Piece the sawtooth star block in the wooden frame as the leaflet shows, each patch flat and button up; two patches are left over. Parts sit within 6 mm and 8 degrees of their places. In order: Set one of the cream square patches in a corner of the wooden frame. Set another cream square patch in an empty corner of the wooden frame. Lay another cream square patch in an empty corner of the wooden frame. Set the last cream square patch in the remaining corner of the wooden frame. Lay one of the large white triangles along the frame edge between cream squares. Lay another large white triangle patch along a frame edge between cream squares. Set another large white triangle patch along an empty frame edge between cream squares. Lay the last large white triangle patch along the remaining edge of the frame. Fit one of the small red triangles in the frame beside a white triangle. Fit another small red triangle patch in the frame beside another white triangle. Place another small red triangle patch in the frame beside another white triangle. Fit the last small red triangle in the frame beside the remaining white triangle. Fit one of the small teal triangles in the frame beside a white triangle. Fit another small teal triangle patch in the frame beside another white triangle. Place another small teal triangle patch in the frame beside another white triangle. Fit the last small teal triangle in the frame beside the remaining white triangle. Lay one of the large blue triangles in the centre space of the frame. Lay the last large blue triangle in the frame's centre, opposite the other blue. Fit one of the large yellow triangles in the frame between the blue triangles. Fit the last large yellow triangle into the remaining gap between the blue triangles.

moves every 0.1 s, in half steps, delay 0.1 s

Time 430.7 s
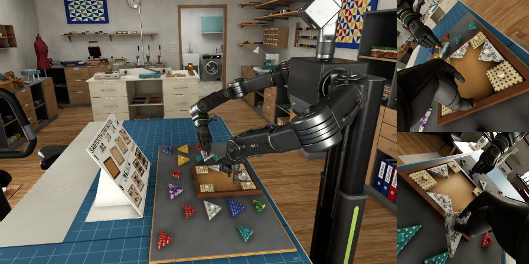C519 R507629538501600500523500403003t513528605i513550606m506537555r492535548l482535543e547573614 L526632483500600499524499403024t513486604i513435605m505464562r491466554l482467548e573557410

R479510355499504503500 L427518376502542499500l500500501
R481514359499504503500 L428524379502542499500
R482520379498504501500 L438526397503536501500l501500501
R489524409 L456526424501528502500
R494522445 L473522453
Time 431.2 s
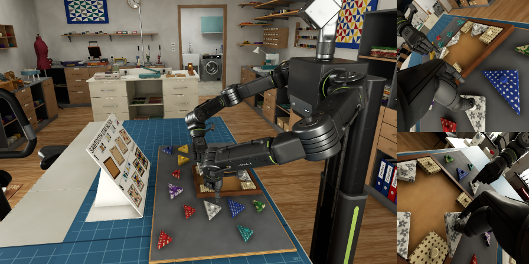C519 R503632512501600500521500402003t513528605i513550606m506537555r492535548l482535543e540577593 L512636460500600501498501400024t513486604i513435605m505464562r491466556l482467550e572563412

R500516473 L488516477498510501500
hold
R502504499
hold
hold
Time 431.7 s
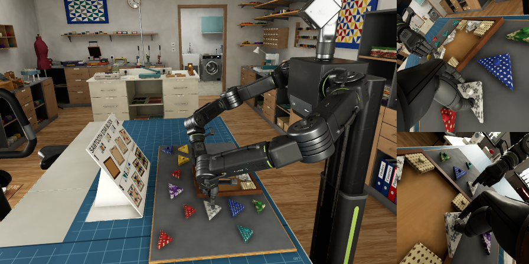C519 R502634508500600500521500402003t513528605i513550606m506537555r492535548l482535543e539578589 L511638457500600500494500400024t513486604i513435605m505464562r491466556l482467550e571565413

Lt500498500i500503500
R502506504501502502500 L502504504t500496500i500505500
R503510505499504503500 L500508504t500496500i500505500
R504514507 L500512504t500496500i500506500
R504516507 L500514504t500496500i500506500
R503516505 L502516504i500506500
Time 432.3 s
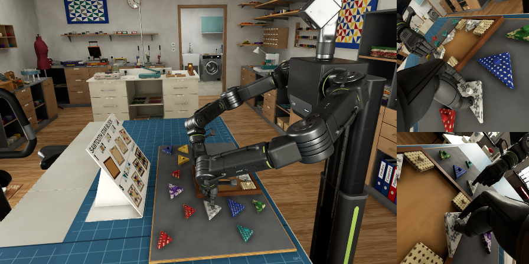C519 R502635509499600500519500402003t513528605i513550606m506537555r492535548l482535543e540579590 L511639457500600500494500400017t513482604i513441606m505464562r491466556l482467550e570565414

R504516503 L501516502t499496500i500506500
R503516501 L503512501t499496500i500506500
R503516501 L503508501t500496500i501506500
R501516502 Lt500496500i501506500
R498516501 Lt500496500i501507500
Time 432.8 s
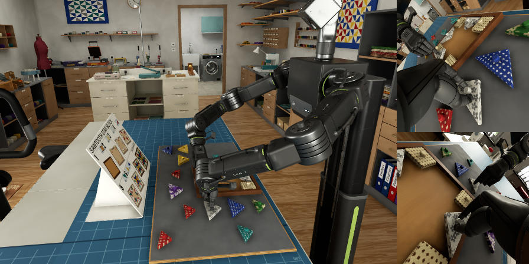C519 R503638509499600500519500402003t513528605i513550606m506537555r492535548l482535543e540581589 L510641458500600500494500400007t513477604i513450606m505464562r491466556l482467550e570567415

R498512501 Lt500496500i500502499
R500508500 Lt500499500i500504499
Lt500495499i501509497m500500499r500500499
Lt501493498i502512497m500500497r500500497l500500498
Li502511496
